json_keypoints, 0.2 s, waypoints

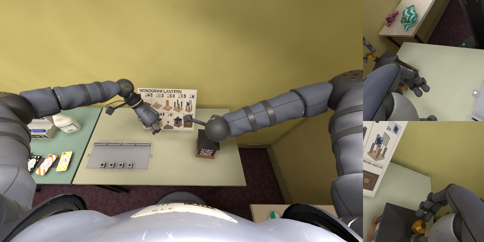R 429 -121 205, -1 0 -100, 93 -37 -1, 28, tips 14 23 125, 24 66 125, 6 66 126, -10 42 58, -22 41 53. L 452 165 176, 0 -1 -100, 56 83 0, 39, tips 15 -20 124, 24 -74 126, 6 -74 125, -10 -40 66, -21 -39 59. Base. Camera 121 3 757, 55 2 -84, 4 -100 0
{"right": {"points": [430.2, -120.3, 325.5, 407.0, -111.8, 205.7, 451.3, -129.3, 205.3], "thumb": [14.1, 23.2, 124.8], "index": [23.8, 65.8, 125.4], "middle": [5.5, 65.9, 125.6], "ring": [-9.9, 42.3, 57.8], "little": [-21.9, 40.6, 53.0]}, "left": {"points": [451.7, 166.1, 296.3, 468.8, 190.0, 176.3, 435.6, 140.9, 176.4], "thumb": [14.6, -19.6, 124.0], "index": [23.7, -74.0, 125.6], "middle": [6.0, -73.8, 124.8], "ring": [-9.7, -39.9, 66.1], "little": [-21.3, -38.9, 59.3]}, "base": [0.0, 0.0, 0.000]}

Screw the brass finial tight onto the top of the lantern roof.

{"right": {"points": [430.4, -121.0, 326.0, 405.3, -122.5, 206.2, 453.5, -118.6, 205.8], "thumb": [15.2, 25.0, 124.8], "index": [23.8, 67.9, 125.4], "middle": [6.5, 68.5, 125.6], "ring": [-9.9, 40.5, 63.8], "little": [-21.4, 39.8, 56.7]}, "left": {"points": [451.9, 165.7, 296.2, 469.1, 189.7, 176.2, 435.8, 140.6, 176.3], "thumb": [14.7, -19.7, 124.0], "index": [23.6, -73.8, 125.6], "middle": [6.0, -73.9, 124.8], "little": [-21.1, -38.9, 59.4]}}
